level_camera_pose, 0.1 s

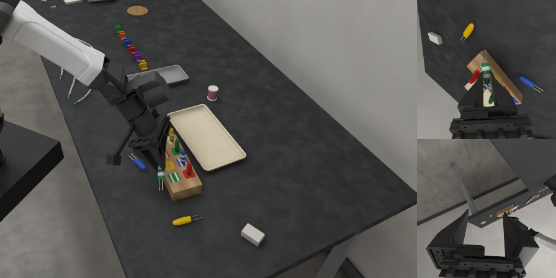R -458 651 201, 46 69 56, -28 -49 83, 75. L -67 692 616, 47 88 -4, -85 47 25, 17. Camera 780, 5 69 72, 100 -8 0
R386663300546569556472451583075 L483673404547588496415547525017

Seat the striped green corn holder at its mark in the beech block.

L485670405556582508426546549013
